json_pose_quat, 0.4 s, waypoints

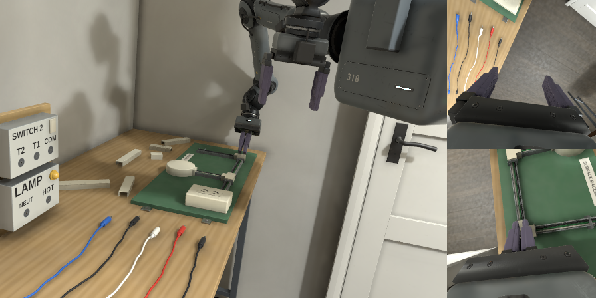R 32 -551 41, 42 45 -79, 73 -68 0, 8. L 319 -21 334, 1 -3 -100, -91 42 -2, 94. Base. Camera 822 552 451, -52 -80 -29, -86 50 12
{"right": {"position": [0.032, -0.551, 0.041], "rotation": [0.130, -0.867, -0.379, -0.296], "gripper": 0.008}, "left": {"position": [0.319, -0.021, 0.334], "rotation": [0.004, 0.540, -0.841, 0.015], "gripper": 0.094}, "base": [0.000, 0.000, 0.000]}

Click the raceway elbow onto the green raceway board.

{"right": {"position": [0.032, -0.550, 0.038], "rotation": [0.130, -0.867, -0.378, -0.298], "gripper": 0.000}}
